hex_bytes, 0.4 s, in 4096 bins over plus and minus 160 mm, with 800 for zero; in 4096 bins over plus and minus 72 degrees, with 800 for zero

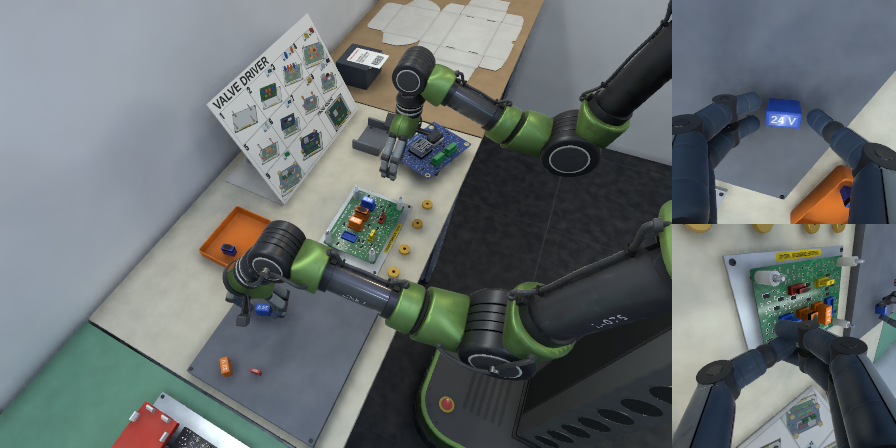R 94 695 643, -30 77 -57, -36 -64 -68, 0, tips 0 1 139, 12 1 144, -12 1 144. L -183 740 329, 0 100 0, -99 0 11, 40, tips 0 29 146, 12 -28 146, -12 -28 147. Base. Camera 766, -4 81 58, 100 5 0

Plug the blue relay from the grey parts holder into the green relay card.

800800800800800800FFF8006F189E8008E987D8008E987D800800800800800800ED280077480080087D80C800892800800800800
